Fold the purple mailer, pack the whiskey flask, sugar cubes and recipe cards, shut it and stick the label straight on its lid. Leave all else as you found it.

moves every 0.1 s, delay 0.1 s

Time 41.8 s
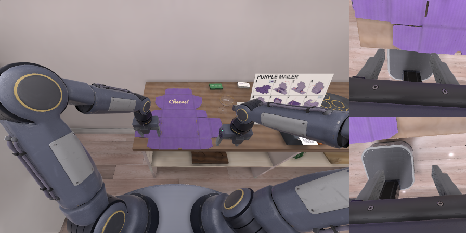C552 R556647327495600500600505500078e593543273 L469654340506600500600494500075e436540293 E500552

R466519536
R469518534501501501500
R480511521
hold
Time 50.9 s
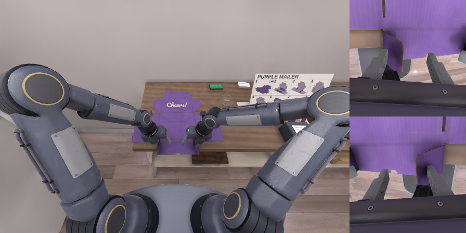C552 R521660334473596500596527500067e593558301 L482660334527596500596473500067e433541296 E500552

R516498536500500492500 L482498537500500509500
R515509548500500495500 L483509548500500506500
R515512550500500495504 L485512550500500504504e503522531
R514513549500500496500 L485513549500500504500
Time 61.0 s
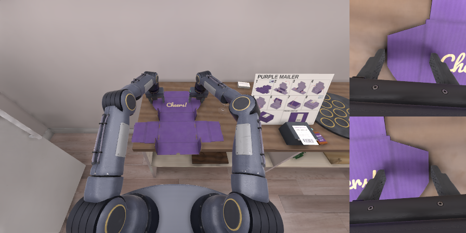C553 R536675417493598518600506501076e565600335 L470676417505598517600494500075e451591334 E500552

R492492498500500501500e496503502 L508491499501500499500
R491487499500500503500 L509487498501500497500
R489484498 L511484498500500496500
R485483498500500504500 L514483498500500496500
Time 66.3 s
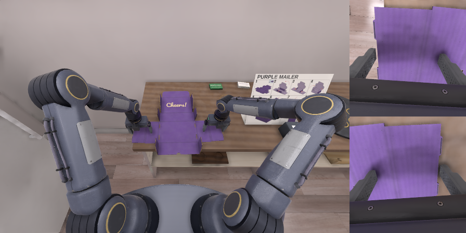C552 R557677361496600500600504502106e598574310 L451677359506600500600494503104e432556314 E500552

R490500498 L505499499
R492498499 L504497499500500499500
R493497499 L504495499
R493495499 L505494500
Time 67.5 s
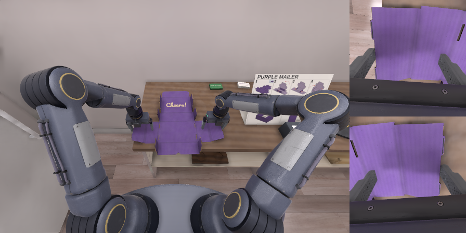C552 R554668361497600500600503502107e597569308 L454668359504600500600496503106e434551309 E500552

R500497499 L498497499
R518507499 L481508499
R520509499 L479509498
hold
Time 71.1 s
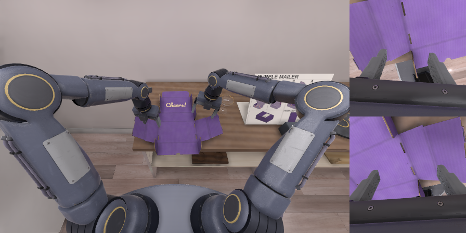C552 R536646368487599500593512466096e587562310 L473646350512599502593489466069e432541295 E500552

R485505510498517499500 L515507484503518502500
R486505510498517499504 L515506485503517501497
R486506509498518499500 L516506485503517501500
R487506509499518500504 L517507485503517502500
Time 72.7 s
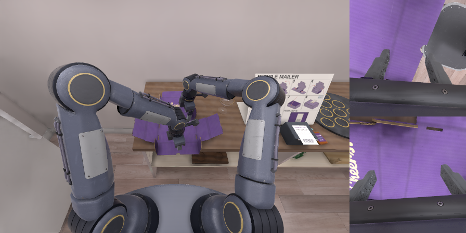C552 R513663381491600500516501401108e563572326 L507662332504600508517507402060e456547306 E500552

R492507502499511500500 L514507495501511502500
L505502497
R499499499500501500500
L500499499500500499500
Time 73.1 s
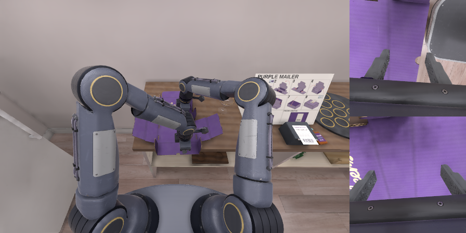C552 R511665382491600499502500400108e560573327 L512665330503600509503509400060e459549307 E500552

hold
hold
R500518499 L499514498
R500534499 L498528497e513513513
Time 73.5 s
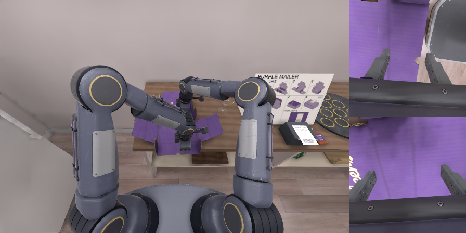C552 R510666382491600500502500400108e560574327 L512665330504600509503508400060e460550308 E500552

R501534499 L498533498e516516514
R500519500 L499526499e514514511
R500510499 L500514500e509509506
R500512499 L500506503e503505505
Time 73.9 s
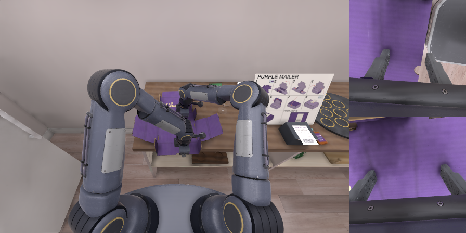C552 R510676382491600500502500400108e559579330 L511677330504600508503508400060e466555312 E500552

R500513499 L499502508e498505505
L499501513500500500500e494506507
R500513498 L499499512
L499495509
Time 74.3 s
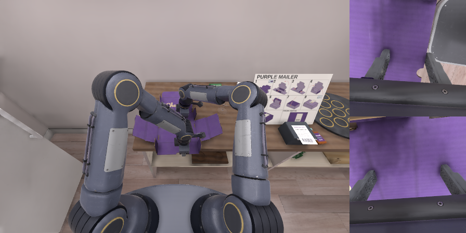C552 R510677383491600500502500400108e559579331 L511677333503600509503508400061e465556315 E500552

L500489509500500498500
L500483511499500497500
L500481514499500496500
L499480517500500496500
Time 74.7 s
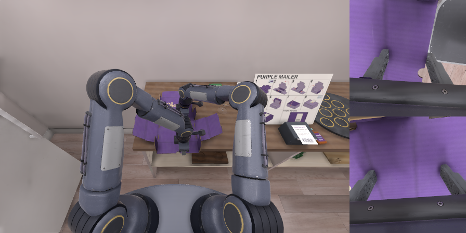C552 R510676383491600500502500400107e559579331 L511673334505600505503505400062e458556315 E500552

L499481520501500496500
L499481523501500496500
L499485526500499496507
L499491528501499496490
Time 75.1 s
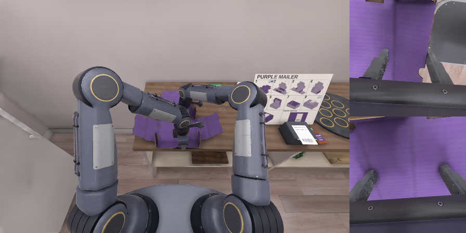C552 R511677384491600500502500400107e559580331 L511666339510599501502501400063e451556316 E500552

L499503521503499494500
L500512507502500492467
L500517499501500492500
L500517498501500492467
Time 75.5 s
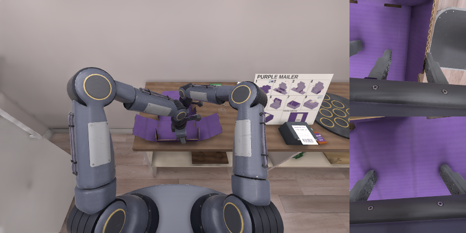C552 R511676383491600500502500400107e559579331 L511668344519598501502500400038e446559319 E500552

L499517498501500491500
L499516497500500491500
L500510498
hold
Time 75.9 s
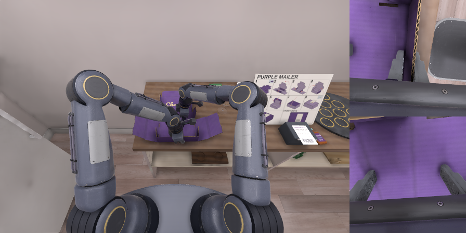C552 R511676383491600500502500400107e559579331 L511675342530595501502500400013e442563322 E500552

hold
L499499501500500500487
hold
hold
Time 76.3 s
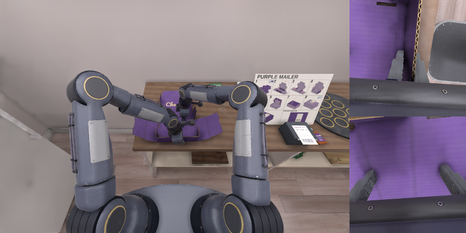C552 R510676383491600500502500400107e559579331 L511675343531595501502500400010e442563322 E500552

hold
L500499496
hold
hold
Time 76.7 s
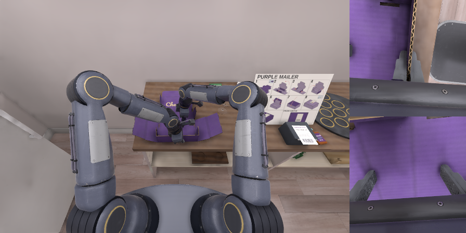C552 R511676383491600500502500400107e559579330 L511675343531595502503502400003e443563321 E500552

hold
R500512496
R500505496 L500502496
R501498498500500500489 L500505496
R504492502 L500508496
R507486508500500499476 L500511496
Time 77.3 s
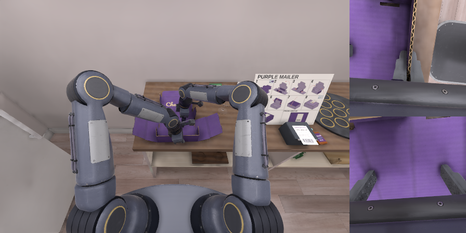C552 R511675383492600499502500400108e559578330 L511675343531595502502502400003e443563321 E500552

R511485512
R515487511500500499475
R524491508501500499500
R531494506501500498500e517499497
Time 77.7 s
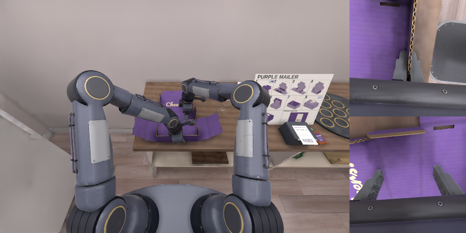C552 R518670388493600500502500400083e561577329 L511675343531595503502502400003e443563321 E500552

R537497503
R538498503500500499500
R527499501
R510500499500500499497
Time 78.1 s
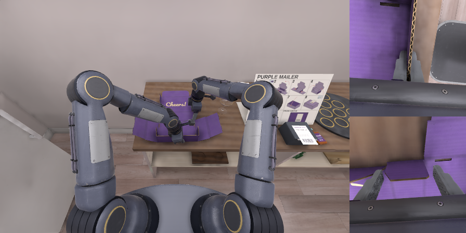C552 R531670389495600500502500400083e569577327 L511675343531595503502502400003e443563321 E500552

R500500499500500500497
R499500500500500500497
hold
R500499499
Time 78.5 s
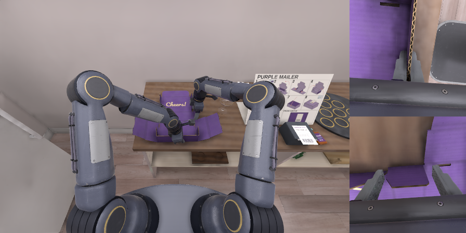C552 R532670389495600500502500400080e569577328 L511675343531595503502502400003e443563321 E500552

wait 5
R500500500
hold
hold
hold
R499500495
R499500491
R499499490
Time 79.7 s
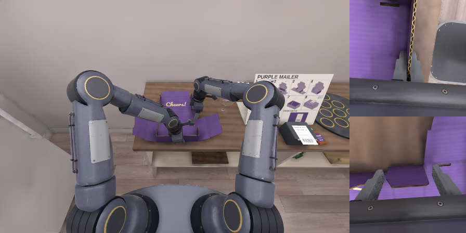C552 R531670388495600500502500400080e569576327 L511675343531595502502502400003e443563321 E500552

R500498491
R500495490499500501500
R501492488498500502500
R501490486498500504500
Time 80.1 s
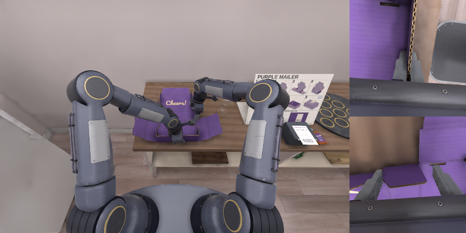C552 R531668386494600501502502400082e571573325 L511675343531595502502501400003e443563321 E500552

R501490483498500506500
R501490480498500508500
R501491478497499509500
R501494476497499509500
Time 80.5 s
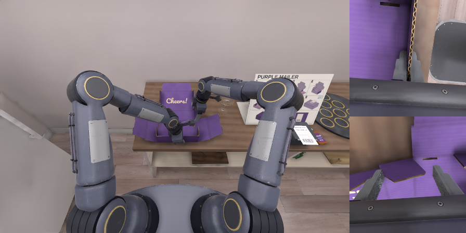C552 R532663381485599503502503400082e578568319 L511675343531595502501501400003e443563321 E500552

R502496474497500507500e520497488
R501499473496500504500
R501497478
R500498479
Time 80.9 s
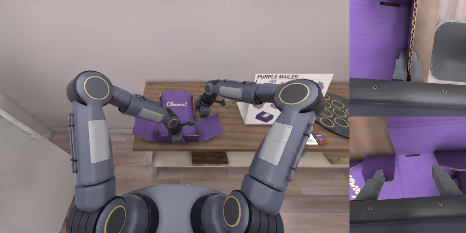C552 R532661372477597500502500400080e584565314 L511675343531595502501501400003e442563322 E500552

R500500480
R500503480
R500505480
R500509482498500500504 L499511499498499500500
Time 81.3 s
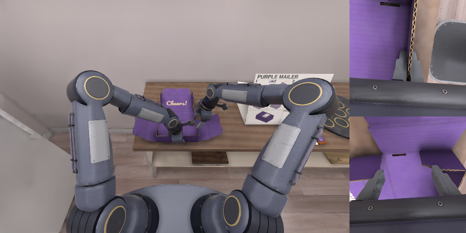C552 R532660365477597501502501400077e585561311 L511675342531595502501502400003e443563321 E500552

R500511488
hold
hold
R499510490
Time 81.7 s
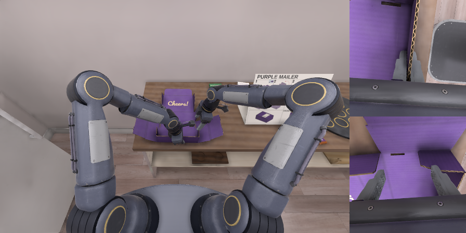C552 R532661364476597501501502400077e585561311 L511675342531595501500501400003e443563322 E500552

hold
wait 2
R499498490
R500488492499499499500
R500488504499499496500 L499510502
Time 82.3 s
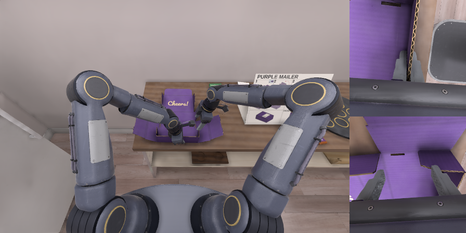C552 R532659363477597499502499400081e585560309 L511675342531595502501502400003e442563322 E500552

R502491524500500493500e488505512
R503497531500500492500
R503500531500500492500
R502502530500500493500
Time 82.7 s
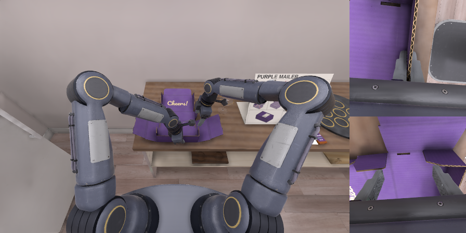C552 R533656372485599499503499400081e579563315 L511675343531595501501501400003e442563322 E500552

R500505529500500494500
R500511526501500495500
R500517522501500497500
R500526515500500498500
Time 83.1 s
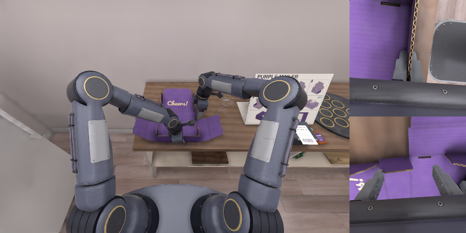C552 R534660383493600499503499400081e572570323 L511675342531595501501501400003e442563322 E500552

R500532509e496522514
R499522503e499515509
R500508501
hold
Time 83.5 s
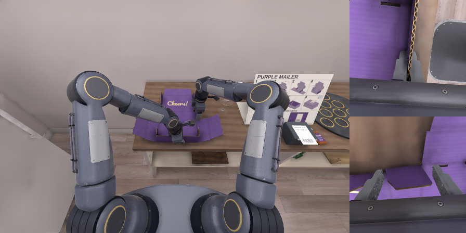C552 R533670387495600498502499400081e571576327 L511675342531595501501501400003e442563322 E500552

hold
R499501496501502500500
R498501492502504500500
R498500491
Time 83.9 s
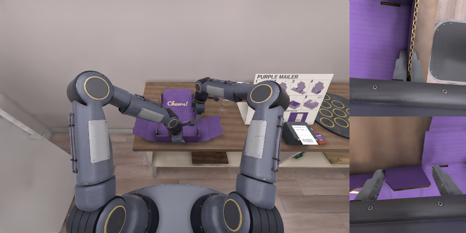C552 R533670385495600500500500400082e571575326 L511675342531595501501501400003e442563322 E500552

R499497492
R499496490
R500493488499500502500
R500491485498500504500
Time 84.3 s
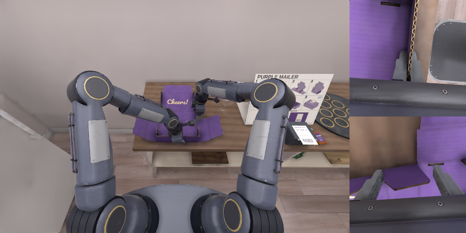C552 R533668383494600503499503400083e573571323 L511675342531595501500501400003e443563322 E500552

R500491483498500506500
R500492482498500507500
R500494483497500507500
R500497487
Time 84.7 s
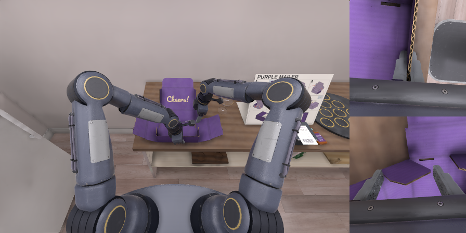C552 R533663379485599504498503400083e579567319 L511675342531595501500501400003e442563322 E500552

hold
hold
R500503494
R500502493497500501500
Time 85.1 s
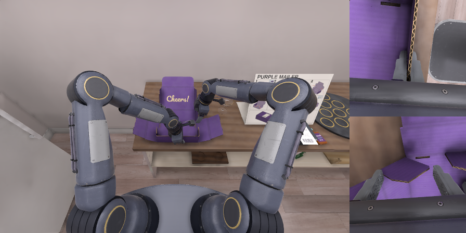C552 R533662378483599503498503400083e579567318 L511675342531595501500501400003e442563322 E500552

R501500486497499503500
R501498479497499505500
R500495478499500505500
R500495478e512492487
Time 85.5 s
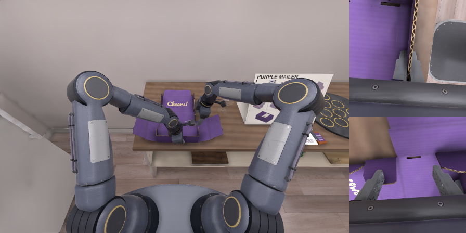C552 R533662372478598501498501400081e583565314 L511675343531595501500501400003e442563322 E500552

R499497479
R500499479
R499502478
R499506476
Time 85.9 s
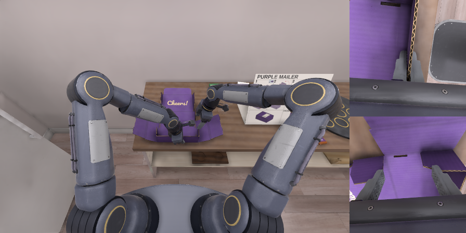C552 R533660365477597503498503400078e585561310 L511675342531595502501502400003e443563321 E500552

R499510480
R499512486
R499513489497499500500
hold
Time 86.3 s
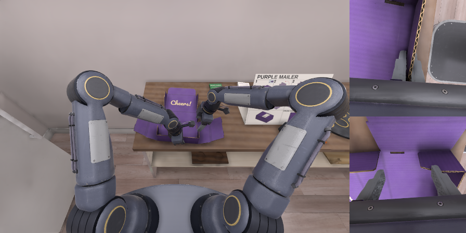C552 R533661363477597503498503400077e586560309 L511676342531595502500502400005e443563322 E500552

hold
hold
L499506503499497500510
L499502503499497500524
L499498503
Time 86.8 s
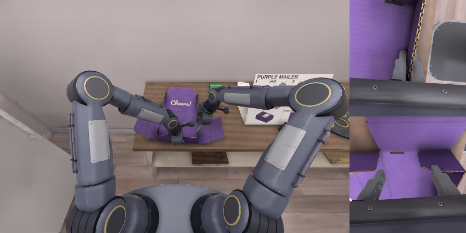C552 R533661362476597502498502400078e586560309 L511675342531595501501501400005e442563321 E500552

L498492503
L492474503500497502500
L485458501501498504500
L477453500500498504500
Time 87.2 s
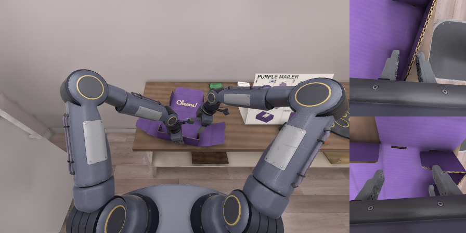C552 R533662360477597500498499400080e586560309 L508666342529596502503501400029e438558316 E500552

L472459500500496504492
L464469502499491503500
L457477503499487502484
L450486505498484502500
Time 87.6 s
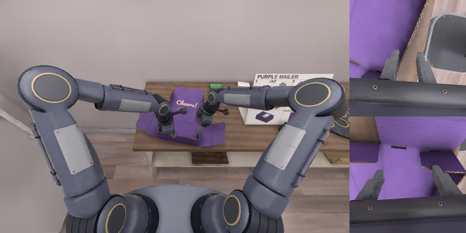C552 R533662360477597500498499400080e586560309 L494653343524597504514500401023e428549305 E500552

L447490506498482501484
L451493507498482500500
L456495508498481500500
L462497509498481500500
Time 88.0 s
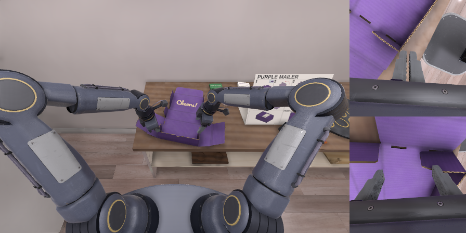C552 R533662360477597500498499400080e586561309 L474649347522597507539498408004e420545295 E500552

L469498509499482500500
L474500510499482499500
L479501511499481499500
L482502512499481499500
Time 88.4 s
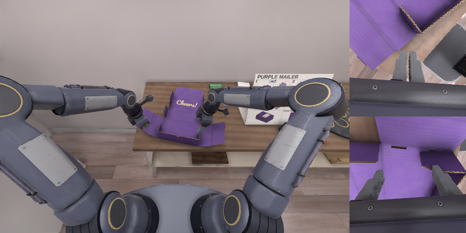C552 R533662360477597500498499400080e586561309 L462649351521597511562495421004e418545291 E500552

L484502511499482499500
L484502511499482498500
L484502511499482498500
L483501512499482498500
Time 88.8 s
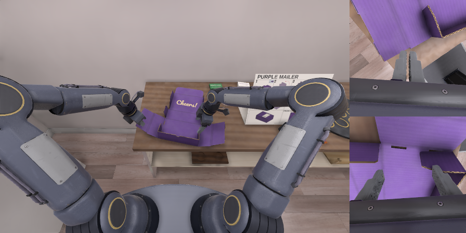C552 R533662360477597500498499400080e586561309 L456650356520597515580492440004e417545292 E500552

L483502511499482497500
L484502511500482497500
L484502511500482497500
L484501512499482497500
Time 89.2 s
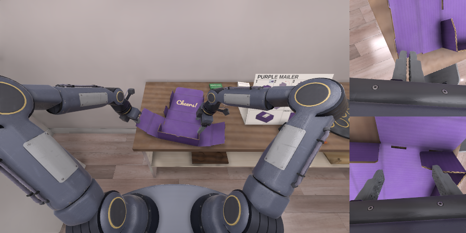C552 R533662360477597500498499400080e586561309 L449651361520596519592488463004e417545292 E500552

L484502511499482497500
L486506510499484497500
L489512510500487498500
L494522509500490499500
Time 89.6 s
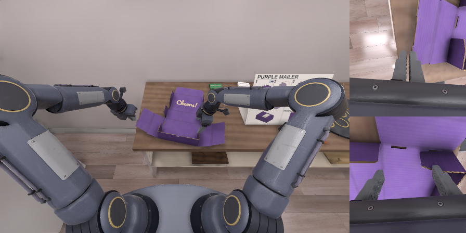C552 R533662360477597500498499400080e586561309 L443654366519596522598484485004e416547295 E500552

L501526507500494498506
L516508503502497496500
L529483499504498494522
L535472496505499493500
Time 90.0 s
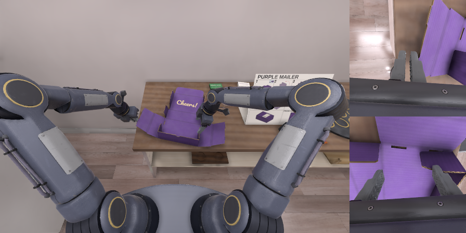C552 R533662360477597499498499400081e586561309 L448657368523594525597479491022e417549297 E500552

R501507498 L533476495506499492524
L529483496506498492500
L527489497506498492526
L527496498507498491500
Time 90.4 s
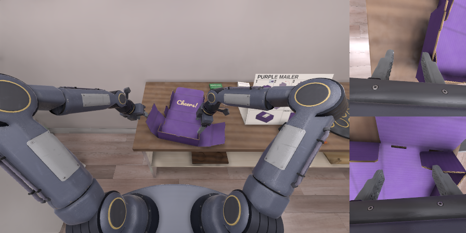C552 R533662360477597499498499400081e586561309 L460649366532589534595469491060e418546293 E500552

L526502497508497490512
L529509496507497490500
L531514496505498492500
L530517496502499496500
